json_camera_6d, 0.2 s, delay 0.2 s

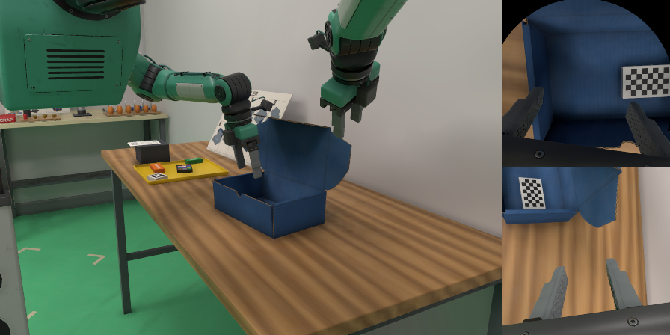R 186 -85 829, 12 62 77, 70 -60 38, 44. L -6 2 1111, 19 92 33, 41 23 -88, 93. Base. Camera 392, 0 -97 -25
{"right": {"position": [0.186, -0.085, 0.829], "rotation": [-0.701, -0.497, 0.512, 0.703, -0.604, 0.376], "gripper": 0.044}, "left": {"position": [-0.006, 0.002, 1.111], "rotation": [0.893, -0.303, 0.334, 0.409, 0.234, -0.882], "gripper": 0.093}, "base": [0.000, 0.000, 0.000]}

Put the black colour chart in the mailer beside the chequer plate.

{"right": {"position": [0.187, -0.085, 0.828], "rotation": [-0.700, -0.497, 0.512, 0.703, -0.604, 0.375], "gripper": 0.044}, "left": {"position": [-0.066, -0.019, 1.191], "rotation": [0.956, -0.250, 0.150, 0.214, 0.253, -0.943], "gripper": 0.093}, "base": [0.000, 0.000, 0.000]}
